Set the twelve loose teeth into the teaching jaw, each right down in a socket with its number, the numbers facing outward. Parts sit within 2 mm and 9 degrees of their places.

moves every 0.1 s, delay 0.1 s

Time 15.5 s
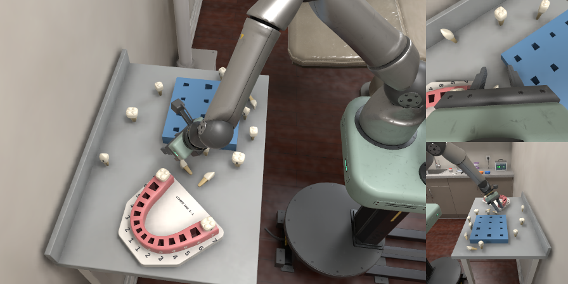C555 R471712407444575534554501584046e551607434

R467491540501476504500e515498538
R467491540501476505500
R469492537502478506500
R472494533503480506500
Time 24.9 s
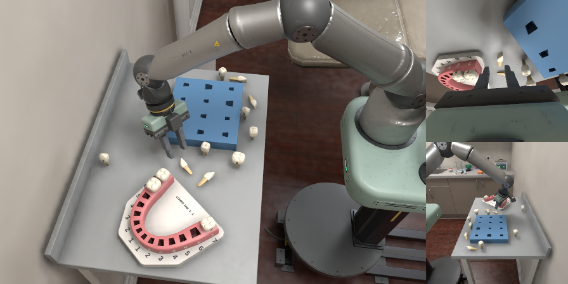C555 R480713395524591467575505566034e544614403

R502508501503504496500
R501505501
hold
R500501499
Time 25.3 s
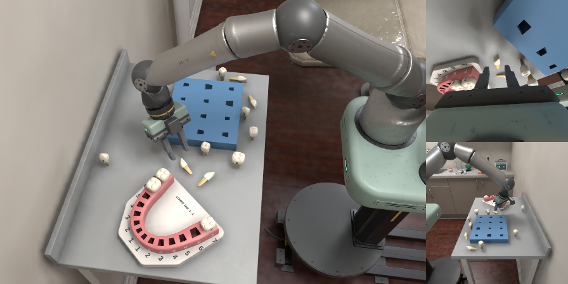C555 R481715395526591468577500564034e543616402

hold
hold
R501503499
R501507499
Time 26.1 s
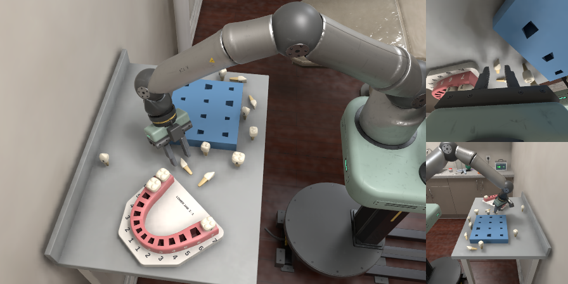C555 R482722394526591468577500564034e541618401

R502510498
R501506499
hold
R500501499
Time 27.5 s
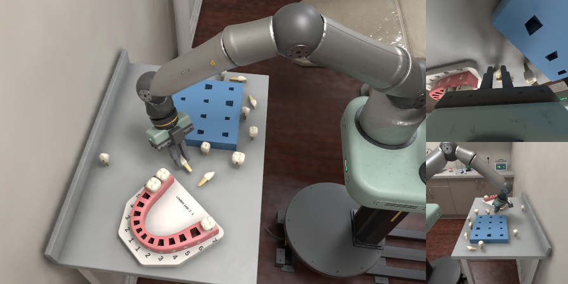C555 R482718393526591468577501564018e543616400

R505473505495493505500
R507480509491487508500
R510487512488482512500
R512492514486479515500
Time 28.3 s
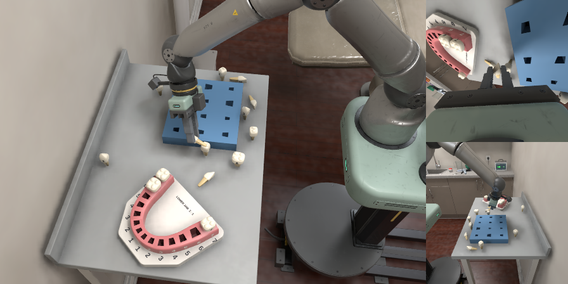C555 R492706403511585448524548584018e554600418

R513494516488479521500
R513494515489479523500
R514495515490480524500
R514494515490480524500
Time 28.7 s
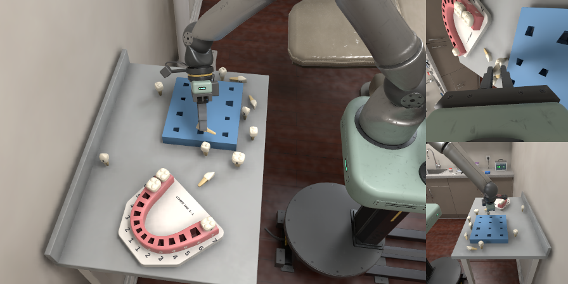C555 R498704410501577437479562575018e560596430

R513494516491481525500
R513494516492482526500
R514494515493482527500e515497526
R514494515494483527500e515499526
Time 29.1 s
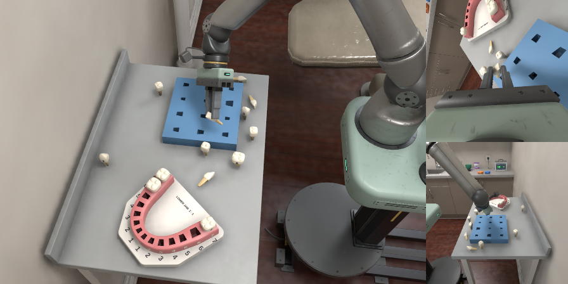C555 R505701418491566426431550553018e567595441

R514494516495484528500
R513494516495485528500
R512496515496486527500
R512500514497488526500
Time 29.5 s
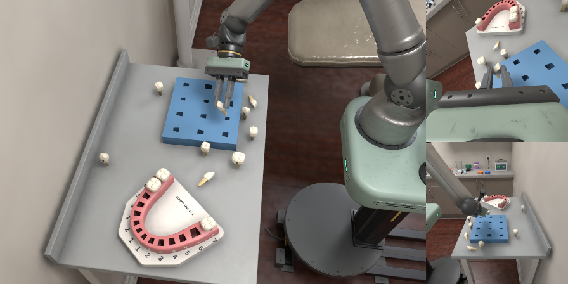C555 R510699424483557419409522535018e573595451

R509506510498491521500
R506512507498494514500
R503514504499497507500
R501514502500499503500
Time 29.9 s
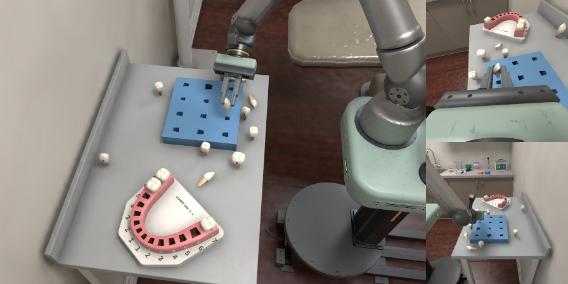C555 R513703427478550416403501525018e573599459

R501511500
R500507500
hold
hold
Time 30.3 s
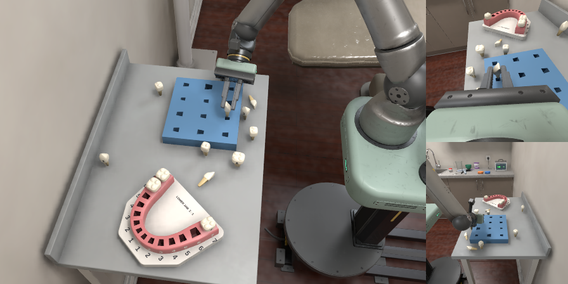C555 R513706427478550416403500525018e572601460

hold
R500503500
R501506501500499500500
R501510501
R500514500
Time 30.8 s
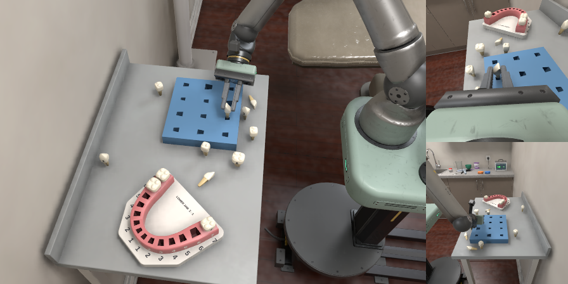C555 R513710427479550416403500524018e570603462

R500515500
R500514500501500500500
R500510500
R500506500
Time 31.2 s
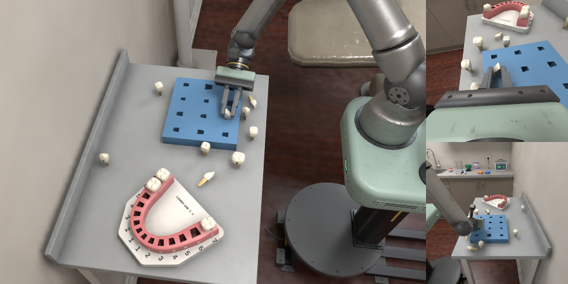C555 R513715427479550416403500524018e568606464

R500503500
hold
hold
R500500500500500500511
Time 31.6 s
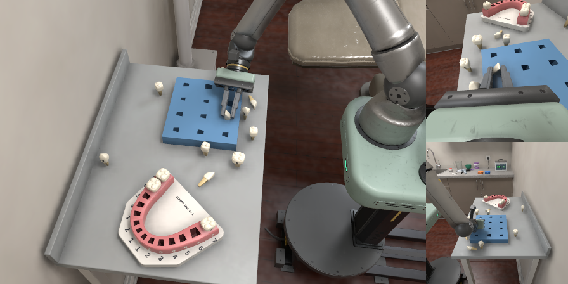C555 R513716427479550416403500524018e567607464

hold
hold
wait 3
R502497505
R503493511500501500500
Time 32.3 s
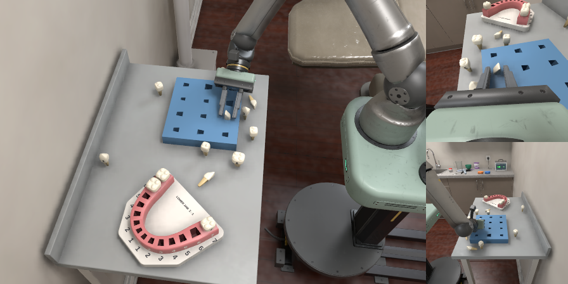C555 R513715428479550416403500524029e568606464

R504489515502504499500
R505487514504508497506
R505488508506513496500
R504490503508519494500
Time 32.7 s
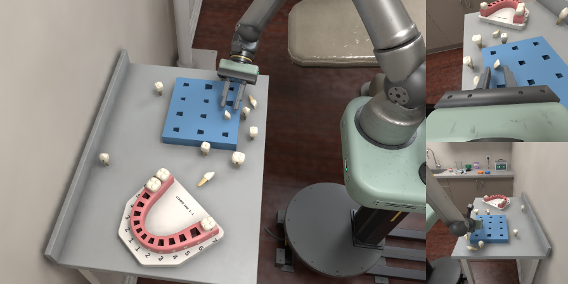C555 R515710434471556422407502536035e574599460

R503490498509524494500
R502491495510525494500
R502493495508524495500
R501496496506521497500
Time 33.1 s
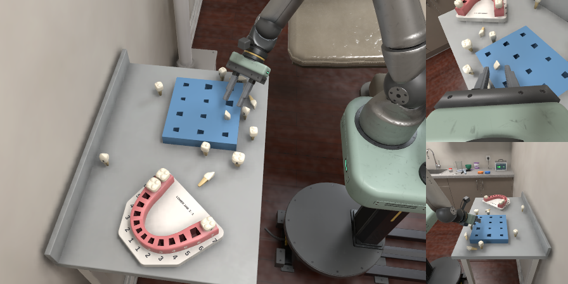C555 R516706432454567442424502564035e585587447

R500499497505515498500
R499502496503509499500
R499503497501505499500
R498503499
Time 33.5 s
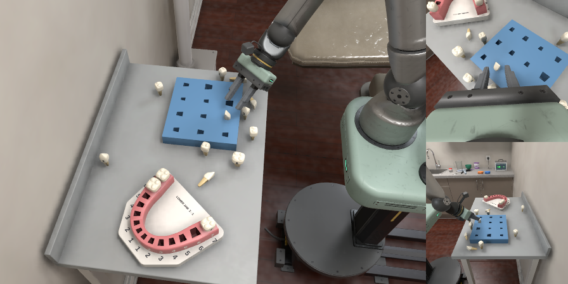C555 R516707431445572457439500579035e588584442

R499502499
hold
hold
hold
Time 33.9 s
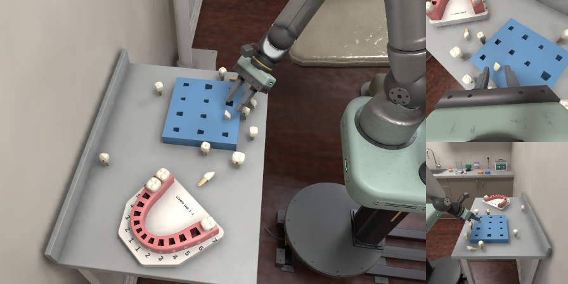C555 R516707430445572458439500579035e587584443

R498503499
R497506497
R495510496
R493513495501501499500
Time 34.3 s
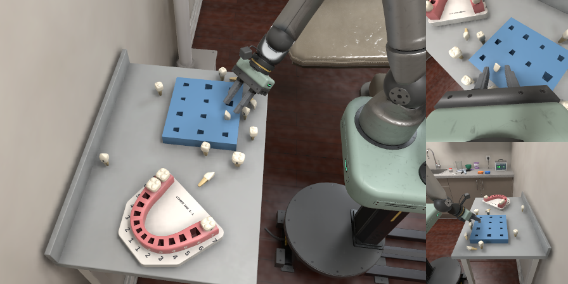C555 R515710429445572458439500579035e584586444

R492513495
R494512495
R496509497
R497505498
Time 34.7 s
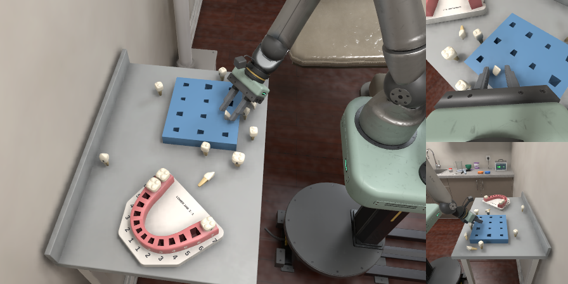C555 R512715427445573459440500580035e579589446

R499502499
hold
hold
R500500500500500500480
hold
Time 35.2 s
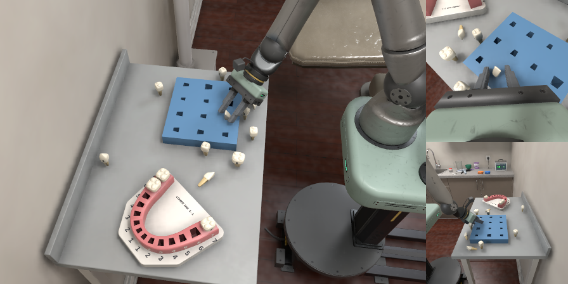C555 R512715427445573459440500580034e579589446

hold
hold
hold
hold
R500492501
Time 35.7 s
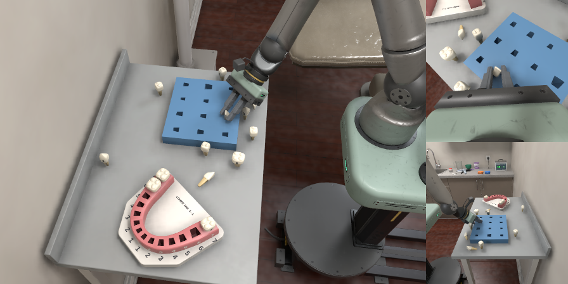C555 R512715427445573458440500580018e579589447

R500482501
R501472500
R500467498
R496469492500497499500
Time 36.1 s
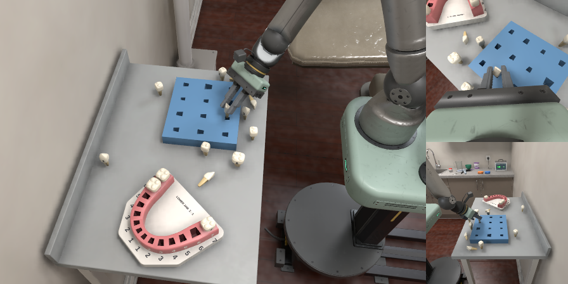C555 R512704427445573459440500580018e587583440

R491475484500495499500
R485485473501492499500
R480493462502488499500
R475499455502485499500
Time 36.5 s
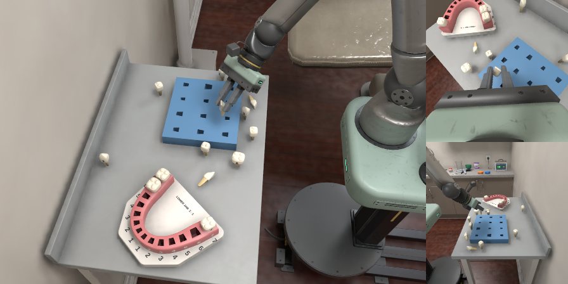C555 R504697413454575453428500569018e588581434

R474501452501485499500
R475501452500485499500
R475501452500485499500
R474502452500485500500
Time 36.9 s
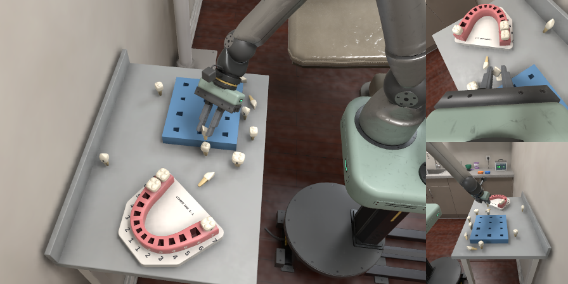C555 R494697394466576445415501553018e575586430

R474502452500484500500
R474501452499484500500
R474501452499485501500
R475501452499485501500
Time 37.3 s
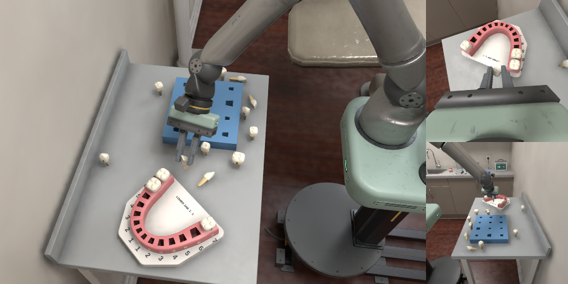C555 R482698372481576438405501531018e561595424

R475501452498485501500
R474502452497485501500
R474502453497485501500
R476502455497486501500
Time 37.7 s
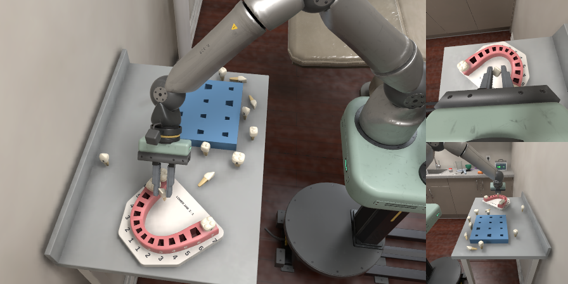C555 R471699351496574433400501507018e547608414

R478502460496488501500
R483504470497491501500
R489506480498494501500
R495505489
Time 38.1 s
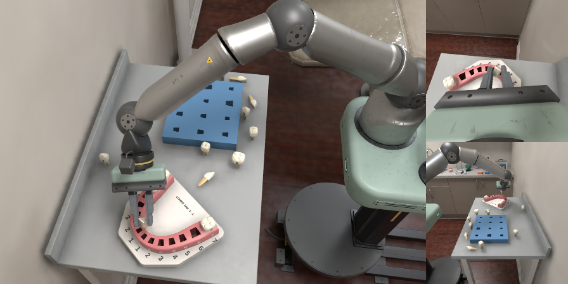C555 R463701337506571430400500492018e538622406

R498505496499499501500e498504494
R499502500
hold
hold
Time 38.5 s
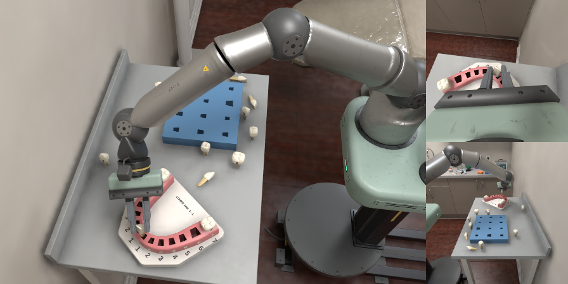C555 R463702336506570429400499491018e537623405

hold
R500502500501501499500
R500506500
R500511500501500500500
R500515500501500500500
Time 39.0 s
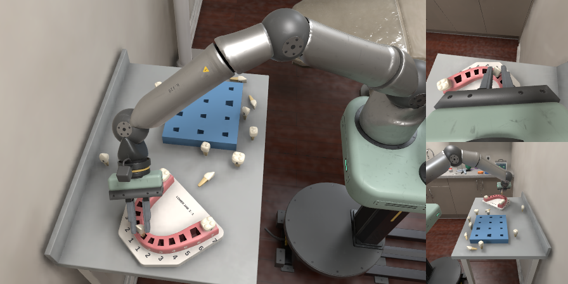C555 R463705336506571430400500492018e537624404

R500516500
R500514500
R500510501
R500506500
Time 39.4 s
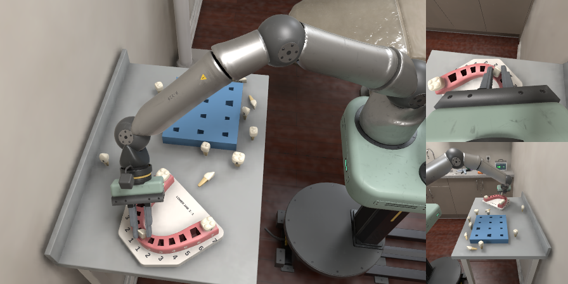C555 R463711336506572430400500492018e535627404

R499503500
hold
hold
hold
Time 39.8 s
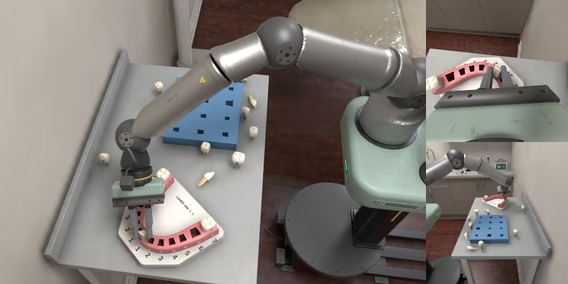C555 R463711336506572430400500492018e535628404

R500500500500500500510
R500500500500500500506
hold
R500500500
hold
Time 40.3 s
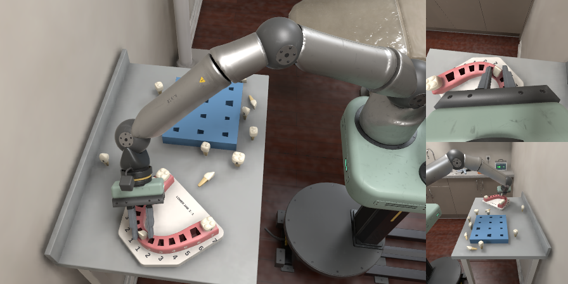C555 R463712336506572430400500492024e535628404

hold
R500493503
R501485507
R505480515501501500500
R511480522501502500517
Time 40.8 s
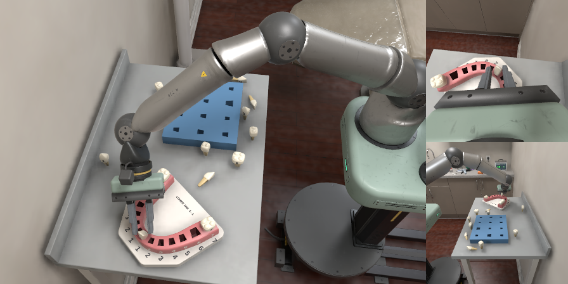C555 R464706340505572431400500493024e537623406

R521486530502503500500
R529494536503504499500
R534499539504504499500
R536502541504505499500
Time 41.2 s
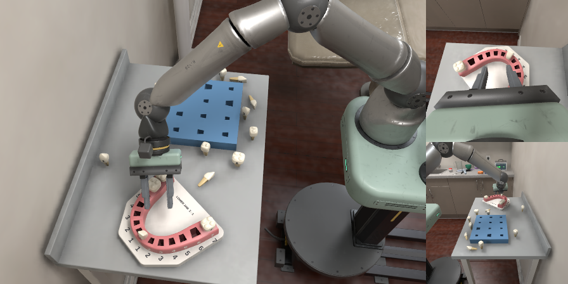C555 R476702355502575434400501499041e547608414

R537502542504505499500
R537502542504505500500
R536502541504505500500
R536502541504504499500
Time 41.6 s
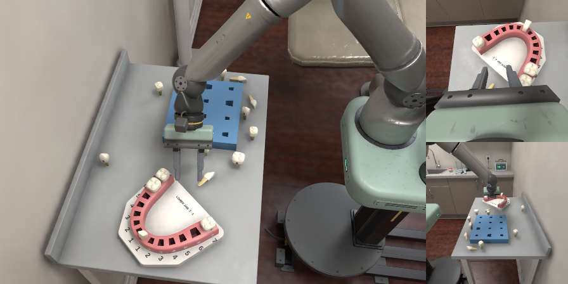C555 R492703374496578438400501507041e560596421

R536502541504504499500
R536502541504505499500
R536502541504505499500
R536502541504505499500
